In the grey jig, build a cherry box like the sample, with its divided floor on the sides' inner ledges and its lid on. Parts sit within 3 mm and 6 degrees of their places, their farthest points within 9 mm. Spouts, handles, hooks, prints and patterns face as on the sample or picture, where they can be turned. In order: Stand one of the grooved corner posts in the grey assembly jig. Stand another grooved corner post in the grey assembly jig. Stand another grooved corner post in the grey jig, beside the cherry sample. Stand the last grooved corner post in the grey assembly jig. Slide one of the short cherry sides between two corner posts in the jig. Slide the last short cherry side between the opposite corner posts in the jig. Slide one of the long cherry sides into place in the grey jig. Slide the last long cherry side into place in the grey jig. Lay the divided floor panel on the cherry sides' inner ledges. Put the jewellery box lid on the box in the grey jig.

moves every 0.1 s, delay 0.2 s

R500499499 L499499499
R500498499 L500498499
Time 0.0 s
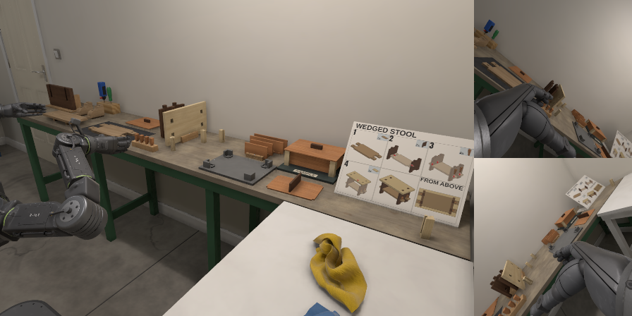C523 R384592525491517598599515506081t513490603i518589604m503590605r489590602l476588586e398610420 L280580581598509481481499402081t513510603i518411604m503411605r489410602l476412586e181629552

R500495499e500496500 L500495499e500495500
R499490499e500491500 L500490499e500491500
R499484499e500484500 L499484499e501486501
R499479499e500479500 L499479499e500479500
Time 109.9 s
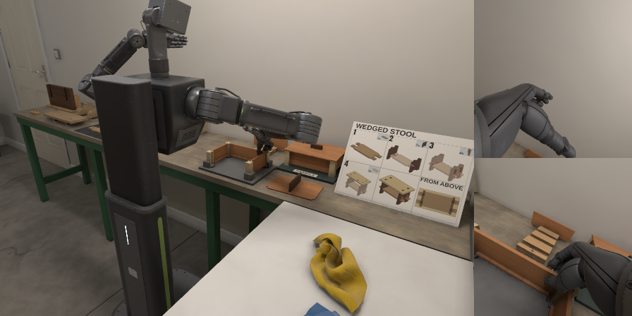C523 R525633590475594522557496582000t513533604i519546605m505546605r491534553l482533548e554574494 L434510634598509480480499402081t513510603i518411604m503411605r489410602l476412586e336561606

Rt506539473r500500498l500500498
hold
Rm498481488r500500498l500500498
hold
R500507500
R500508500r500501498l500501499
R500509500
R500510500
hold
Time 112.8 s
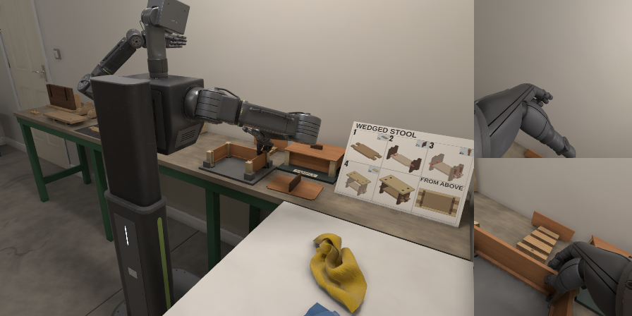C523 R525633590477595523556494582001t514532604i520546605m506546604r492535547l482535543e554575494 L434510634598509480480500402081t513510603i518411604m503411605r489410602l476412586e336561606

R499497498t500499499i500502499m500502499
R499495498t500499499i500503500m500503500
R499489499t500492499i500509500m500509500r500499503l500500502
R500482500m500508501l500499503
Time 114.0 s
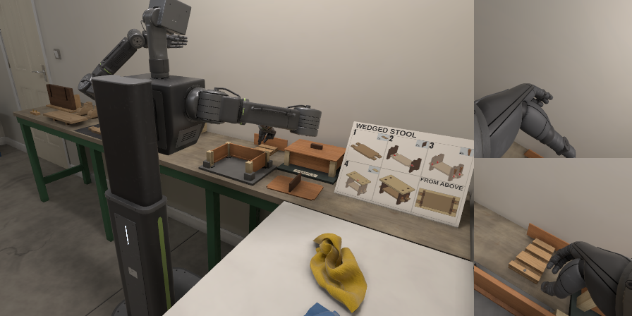C523 R530621604477595523556493582022t512521605i520556605m505556605r492534555l482533549e554569507 L435511635598509481481499402081t513510603i518411604m503411605r489410602l476412586e336560606

R523500572e478501561
R523503572503501498500e473500562
R522507569
R520511564
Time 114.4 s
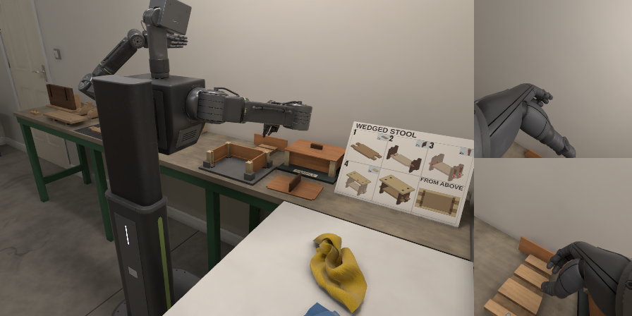C523 R538621629477594525557492582022t512521605i520556605m505556605r492534555l482533550e548570525 L435510635598509481481499402081t513510603i518411604m503411605r489410602l476412586e336560606

R516516550
R511519534502501499500
R507516519
hold
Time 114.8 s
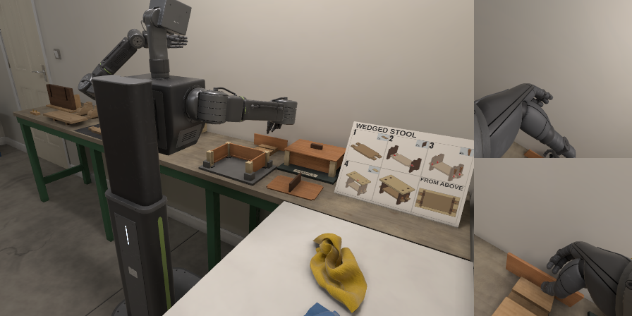C523 R543624645478594526556491582022t512521605i520556605m505556605r492534555l482533550e538572541 L435511635598509481481499402081t513510603i518411604m503411605r489410602l476412586e335560605

hold
hold
hold
hold
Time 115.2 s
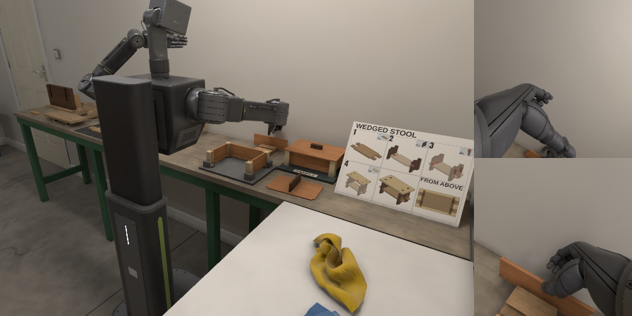C523 R545627649479594527557489582022t512521605i520556605m505556605r492534555l482533550e535574544 L435510635598509480480499402081t513510603i518411604m503411605r489410602l476412586e335560605

R500507498t500502499i500499500
R500514498
R500520498t500501500
R500522498
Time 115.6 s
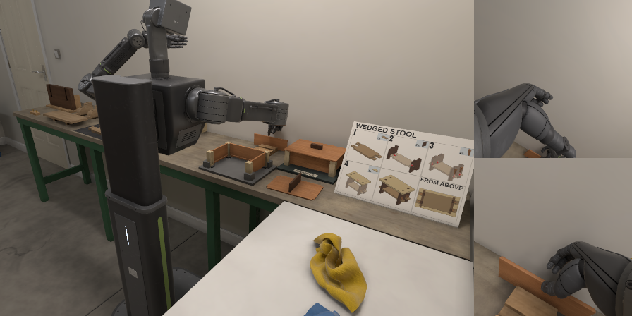C523 R545629649479594527557489581020t512523604i520556605m505556605r492534555l482533550e535574544 L435511635598509480480499402081t513510603i518411604m503411605r489410602l476412586e336560605

R500518498
R500513498
hold
hold
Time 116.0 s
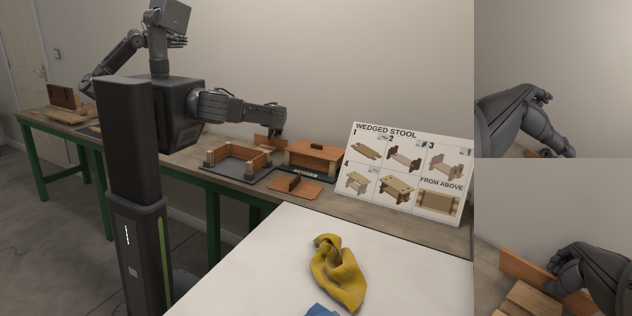C523 R545635649479594527557489581020t512523605i520555605m505556605r492534555l482533550e533578545 L435511635598509480480499402081t513510603i518411604m503411605r489410602l476412586e336560605

hold
hold
Rt501507500i498494501m498494501
Rt501509500i498492500m498491500
Ri498492500
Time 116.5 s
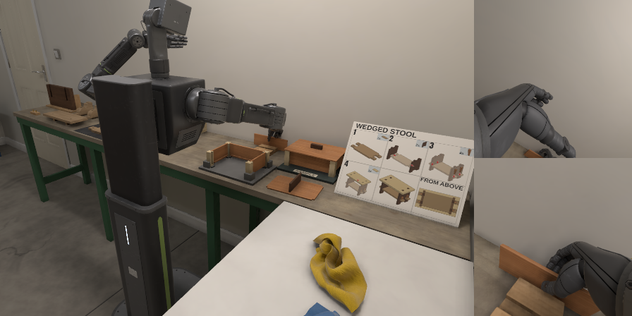C523 R545636649479594527557489581019t513524605i520555605m505555605r492534555l482533550e533578545 L435511635598509480480499402081t513510603i518411604m503411605r489410602l476412586e336560605

R500499499500499500500i499494500
hold
Rt500504499i499495499
Rt500505498i499494498
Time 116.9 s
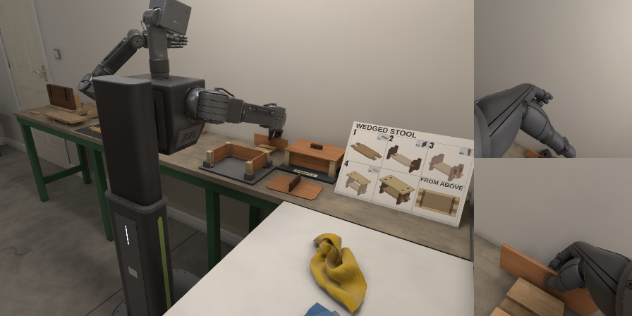C523 R545636649479594527557489582005t513530605i518547606m503548605r492534555l482533550e532578545 L435511635598509480480499402081t513510603i518411604m503411605r489410602l476412586e336560605

Rt500507497i499493497
Rt500509497
Rt500510496
Rt500511497i501494497
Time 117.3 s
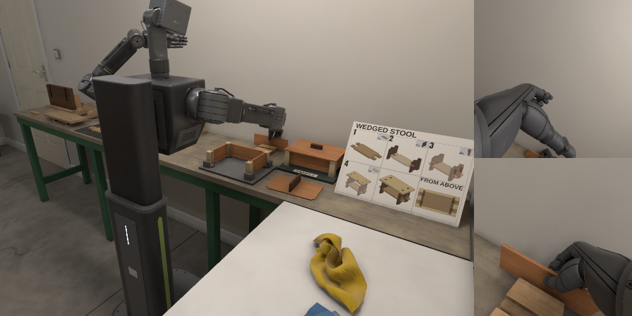C523 R545636649479594527556489582004t513531604i517546606m503547605r492534555l482533550e532578546 L435511635598509480480499402081t513510603i518411604m503411605r489410602l476412586e336560605

hold
hold
R499493497500501500500
R499485497
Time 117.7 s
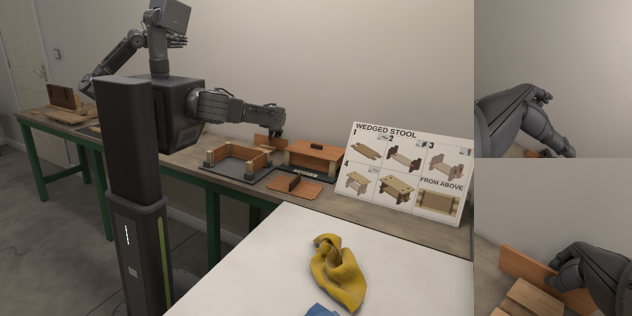C523 R545636649479594527556489582003t513532604i519547605m503548605r492534555l482533550e532578546 L435511635598509480480499402081t513510603i518411604m503411605r489410602l476412586e336560605

R499473497501500499500
R498463496502498499500e514480492
R495452493504495498500
R491443489506492497500t499500500i498498500m501497500
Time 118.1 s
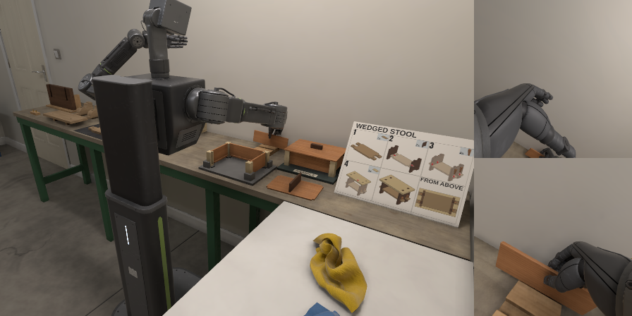C523 R544630649480594527556489582003t512532604i519547605m503549605r492534555l482533550e535575544 L435511635598509480480499402081t513510603i518411604m503411605r489410602l476412586e336560605

R485438483508490496500i497498500m501495499
R480437477509488495500i497495500m501492499
R474440471510488495500t500503499i498494499m501492497
R470444467511487495500t500506498e524482463
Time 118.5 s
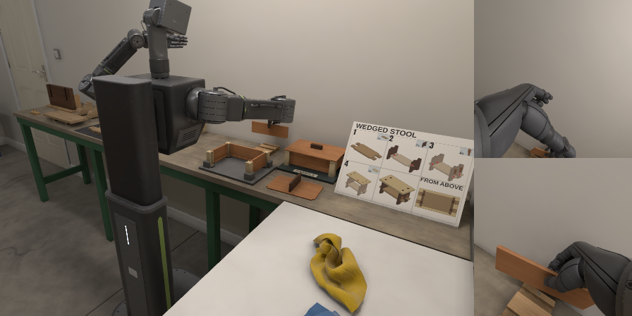C523 R541612645481593532548480585004t511529605i516546606m504546606r492534555l482533550e543568536 L435511635598509480480499402081t513510603i518411604m503411605r489410602l476412586e336561606

R467453465510488496500t501509497i501498499m500497497e521484463
R468464465508490497500
R472480470506492498500
R479493477504494499500
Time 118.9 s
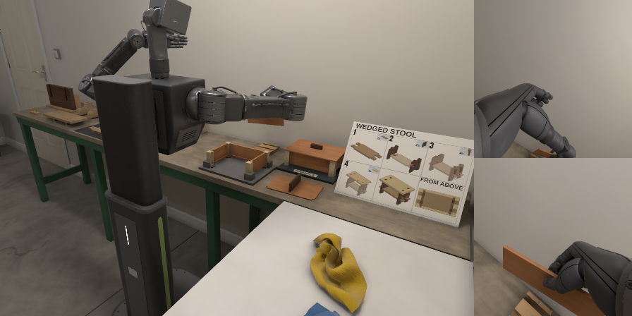C523 R532597636482590540536469588003t512529605i516546606m504545605r492534555l482533550e550563525 L435511635598509480480499402081t513510603i518411604m503411605r489410602l476412586e336560606

R486500485
hold
hold
hold
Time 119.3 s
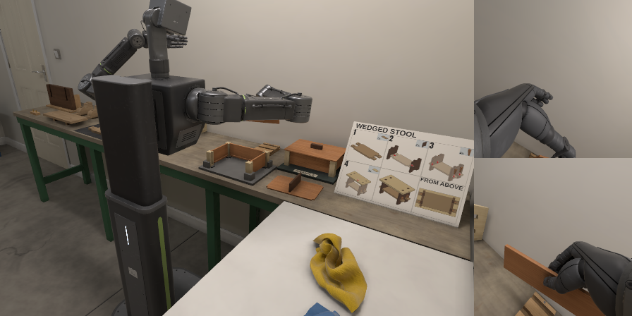C523 R526595631481589542532465588003t512530605i517546606m504545604r492534555l482533550e551563520 L435511635598509480480499402081t513510603i518411604m503411605r489410602l476412586e335560605

hold
hold
B499500499
B493498490
B481495473
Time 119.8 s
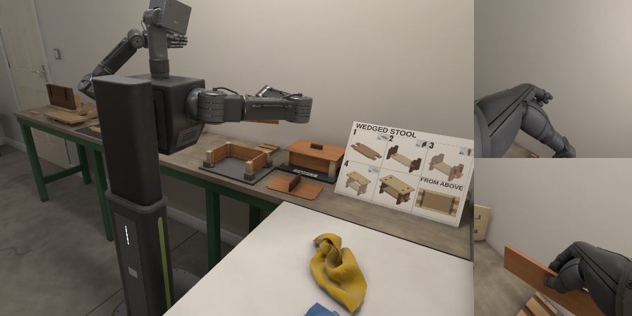C523 R526596631481589542532466588003t512530605i517546606m504545604r492534555l482533550e551563520 L435511635598509480480499402081t513510603i518411604m503411605r489410602l476412586e336560605

B468492455
B458490442
B454490437
B456490439
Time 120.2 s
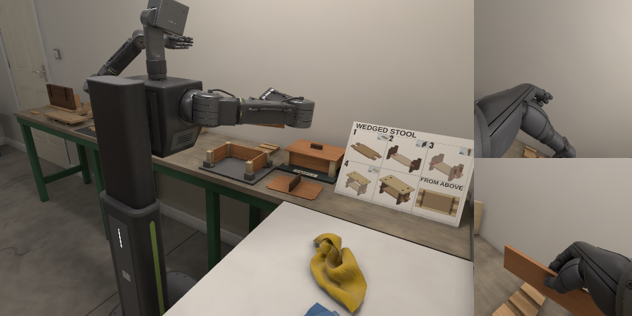C523 R535596608485589543541466584003t512530605i517546606m504545604r492534555l482533550e548563494 L445511622595509469469499405081t513510603i518411604m503411605r489410602l476412586e343560604

B463492449
B474494464
B488497483
hold
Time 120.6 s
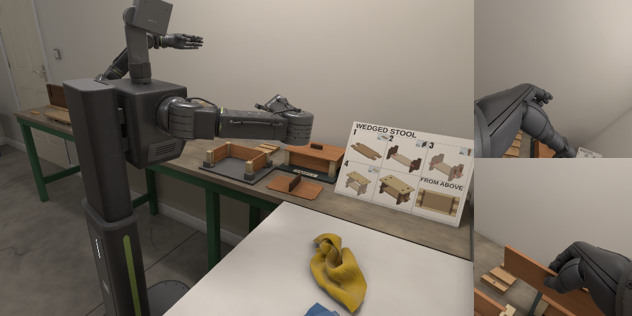C523 R542595574492589546554465577003t512530605i517546606m504545604r492534555l482533550e538563462 L455510601589509456455500410081t513510603i518411604m503411605r489410602l476412586e351560600

hold
hold
hold
hold
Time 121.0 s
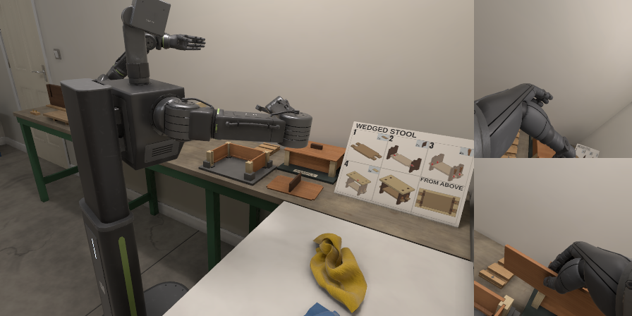C523 R543596575492589545554466577003t512530605i517546606m504545604r492534555l482533550e537563460 L456511603589509455455499411081t513510603i518411604m503411605r489410602l476412586e352560600

hold
hold
hold
R492495499
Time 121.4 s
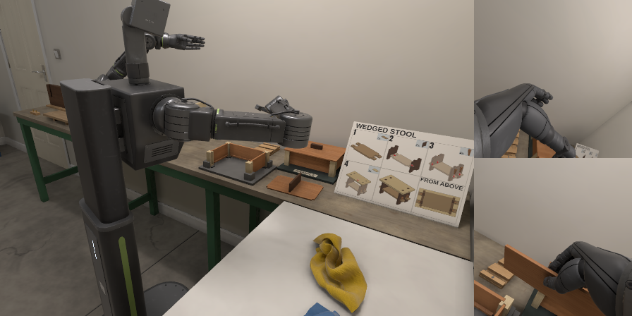C523 R542595574492589545554466577003t512530605i517546606m504545604r492534555l482533550e537563460 L455511602589509455455499411081t513510603i518411604m503411605r489410602l476412586e352560600

R482490497499499501500
R467489496498498502500
R454493495497498504500
R442499495496497505500
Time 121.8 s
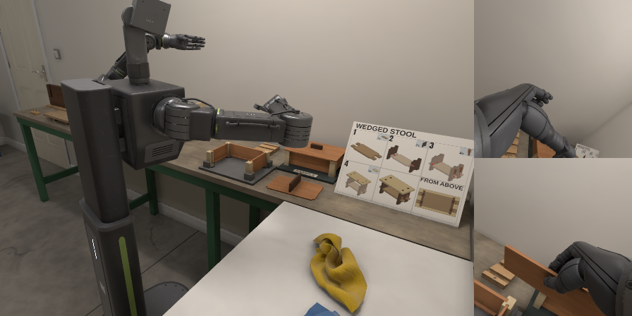C523 R538594573491589545554467577003t512530605i517546606m504545604r492534555l482533550e537563460 L455511602589509455455499411081t513510603i518411604m503411605r489410602l476412586e352560600

R435504494495497506500e498503514
R432510494494496507500e498503516
R431515493493496507500
R432520493493496507500
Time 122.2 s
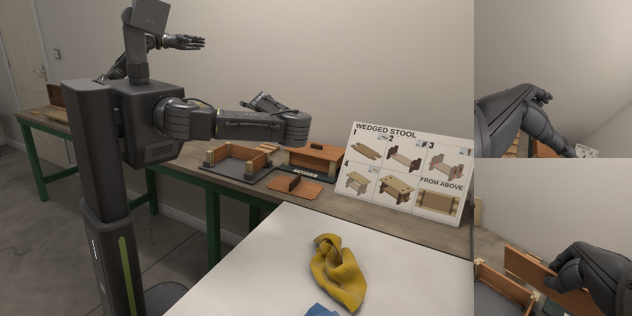C523 R520594572485590540553473580003t512530605i517546606m504545604r492534555l482533550e537564463 L455511602589509455455499411081t513510603i518411604m503411605r489410602l476412586e352560600

R434525493494496507500
R441530494494496506500
R450534495495496506500
R465534496e492520515
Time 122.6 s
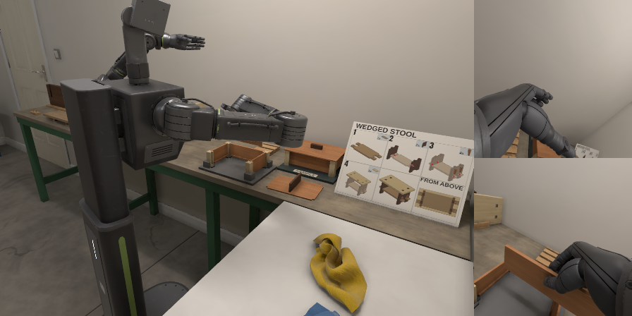C523 R499602571477592533552483584003t512530605i517546606m504545604r492534555l482533550e535568470 L455511602589509455455499411081t513510603i518411604m503411605r489410602l476412586e352560600

R478531497498498503500
R489521497
R495512498
hold
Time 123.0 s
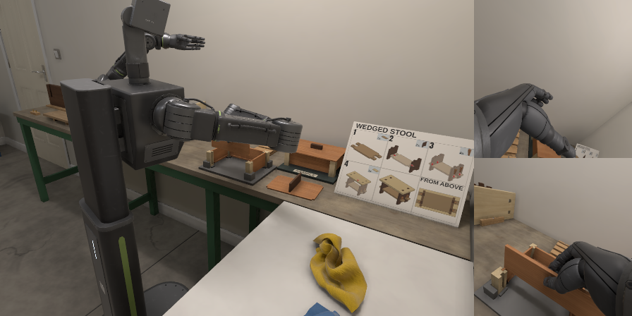C523 R490612570473592529550487586003t512530605i517546606m504545604r492534555l482533550e533574474 L455511602589509455455499411081t513510603i518411604m503411605r489410602l476412586e352560600

hold
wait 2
R500504498500500501500
R500507498
R500508498
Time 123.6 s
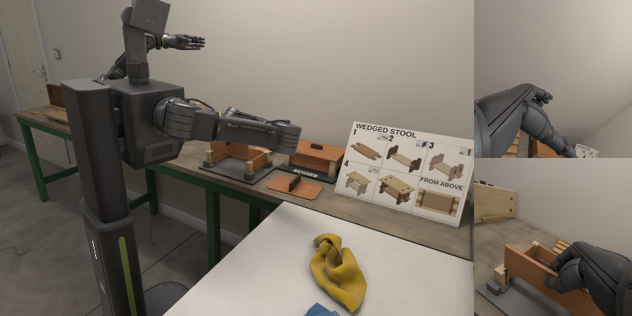C523 R489613570472592529550488586003t512530605i517546606m504545604r492534555l482533550e533575474 L455511602589509455455499411081t513510603i518411604m503411605r489410602l476412586e352560600

hold
hold
hold
hold
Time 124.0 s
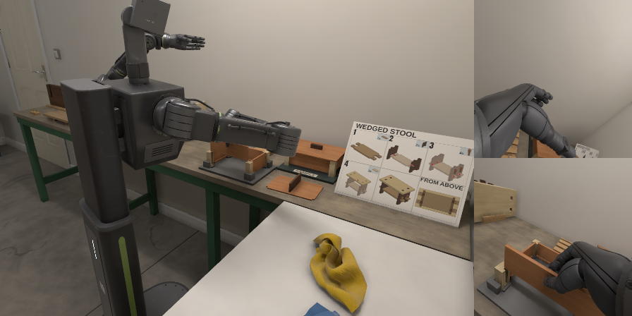C523 R489615570472591529550488586003t512530605i517546606m504545604r492534555l482533550e533576474 L455511602589509455455499411081t513510603i518411604m503411605r489410602l476412586e352560600

hold
R500500499
R500502499
R500503499
R500505499
R500505499
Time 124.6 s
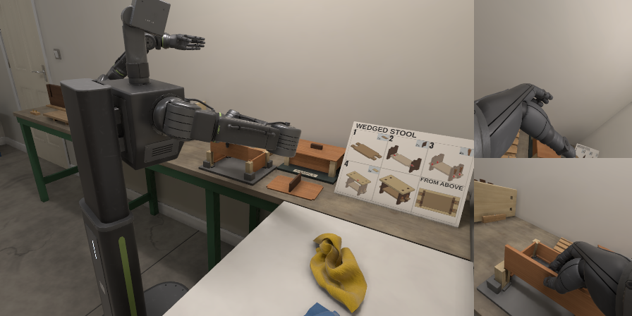C523 R489616570472591529550488586003t512530605i517546606m504545604r492534555l482533550e533576474 L455511602589509455455499411081t513510603i518411604m503411605r489410602l476412586e352560600

hold
hold
R500502498
hold
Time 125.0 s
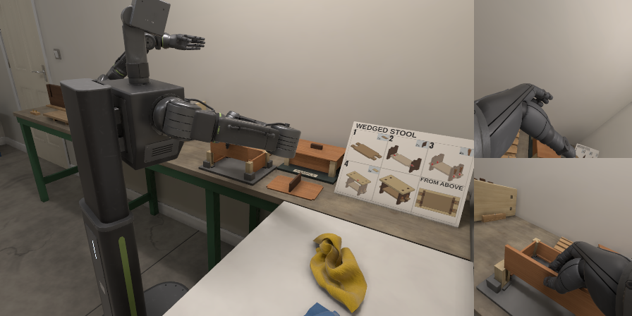C523 R490617570472591529550488586003t512530604i517547606m504545604r492534555l482533550e532577474 L455511602589509455455499411081t513510603i518411604m503411605r489410602l476412586e352560600

hold
hold
R499506499t501507498i502494498m501499500
R499511499t503524490i500486494m501492496r500500498l500500498
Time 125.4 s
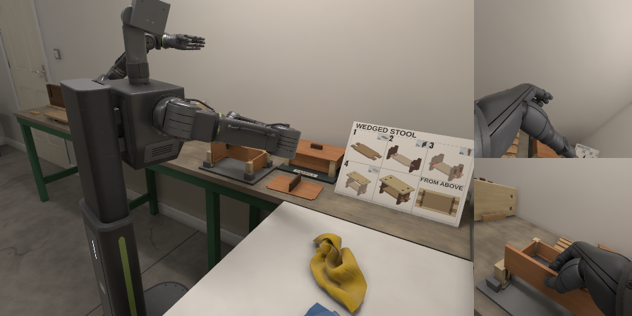C523 R490617570472591529550488586003t512530604i517547606m504545604r492534555l482533550e532577473 L455511602589509455455499411081t513510603i518411604m503411605r489410602l476412586e352560600

R499517499t506537478i498479489m500485490l501500498
R500519499500500501500t506541473i495477487m499482488r500500497
R500520499i495476487m498482488l501500498
R500519499r500500498
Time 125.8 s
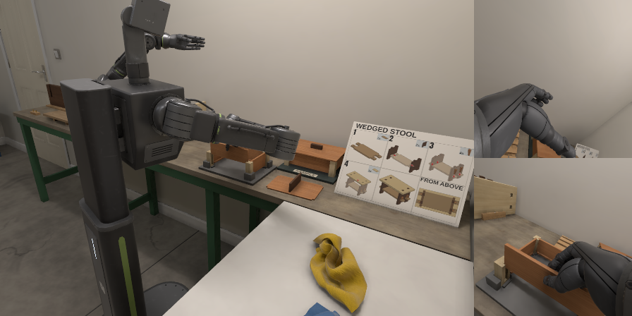C523 R490621570472591529550488586001t514532604i519546606m505544604r492534553l483533549e532580473 L455511602589509455455499411081t513510603i518411604m503411605r489410602l476412586e352560600

R499515499r500500498l500500498e498505501
Ri494476486r500500498l500500498e499502501
hold
Rr500500498l500500498
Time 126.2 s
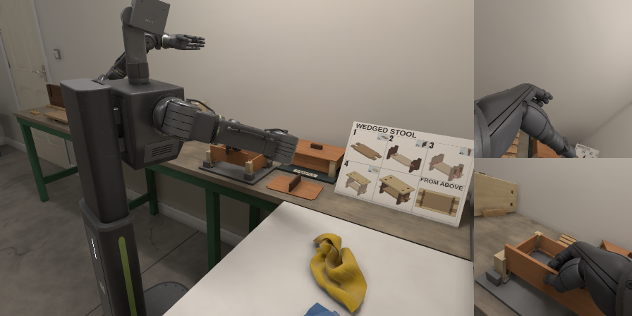C523 R490625570471591529550488586000t514532604i520546606m505544604r492534551l482533546e531582473 L455511602589509455455499411081t513510603i518411604m503411605r489410602l476412586e352560600

hold
hold
R499505500r499501499l500501499
R499509500
R499513500
